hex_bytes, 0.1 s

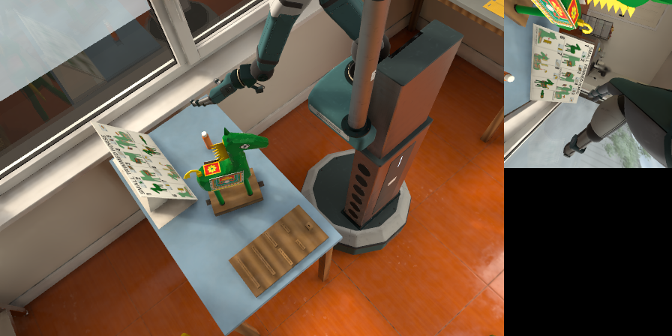R -313 1028 860, -72 45 53, -60 -3 -80, 96, tips 15 -12 123, 21 106 124, 4 106 125. Base. Camera 2108, -13 88 47, 99 14 0

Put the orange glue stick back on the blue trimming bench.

86A7FD835800800800000800800800800800800800800800800800800
